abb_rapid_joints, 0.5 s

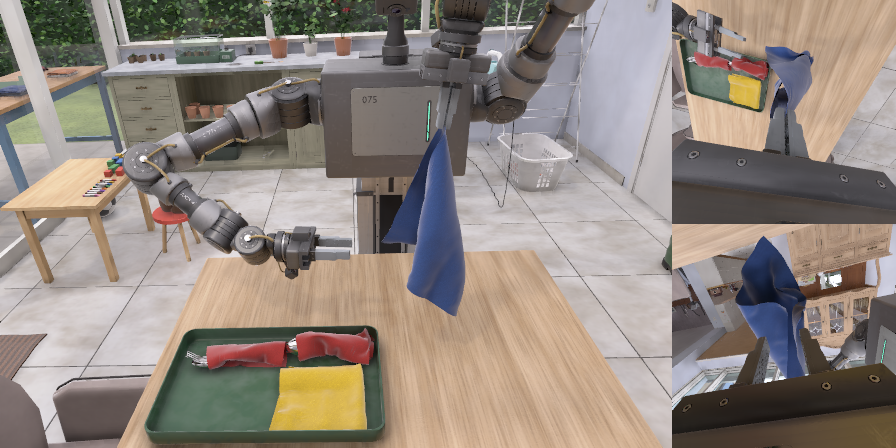R joints 66 61 -113 123 15 26 -127, 379 -118 212, 7 100 0, -100 7 0, 40. L joints 148 17 -105 109 -62 50 -166, 403 71 497, 5 -13 -99, -3 99 -13, 2. Torso joints 728. Base. Camera 1267 -65 756, -88 -7 -48, -6 100 -4
T_ROB_R: MoveAbsJ [65.9,60.7,-112.9,123.0,15.3,26.1,-127.2], vmax, fine, tool0;
T_ROB_R: g_MoveTo 39.6;
T_ROB_L: MoveAbsJ [148.4,16.9,-105.5,109.4,-61.6,49.6,-166.1], vmax, fine, tool0;
T_ROB_L: g_MoveTo 2.0;
Set_torso [728.0];
Set_base [0.0,0.0,0.0];

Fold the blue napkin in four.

T_ROB_R: MoveAbsJ [66.6,55.6,-113.8,125.8,14.6,21.2,-128.2], vmax, fine, tool0;
T_ROB_R: g_MoveTo 39.5;
T_ROB_L: MoveAbsJ [148.5,16.9,-105.5,109.4,-61.5,49.6,-166.2], vmax, fine, tool0;
T_ROB_L: g_MoveTo 2.9;
Set_base [0.2,0.0,0.0];
